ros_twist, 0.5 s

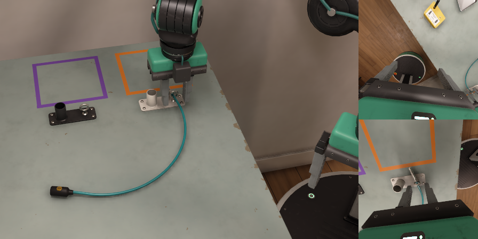R 287 -491 27, 0 0 -100, -72 70 0, 34. L 494 -83 199, 0 0 -100, 0 -100 0, 110. Camera 1044 -74 812, -63 -34 -70, -50 86 4

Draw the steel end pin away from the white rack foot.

right_twist: {linear: {x: -0.018, y: -0.017, z: -0.001}, angular: {x: 0.00, y: 0.00, z: -0.01}}
right_gripper: {position: 0.034}
left_twist: {linear: {x: 0.000, y: 0.000, z: 0.000}, angular: {x: 0.00, y: 0.00, z: 0.00}}
left_gripper: {position: 0.110}
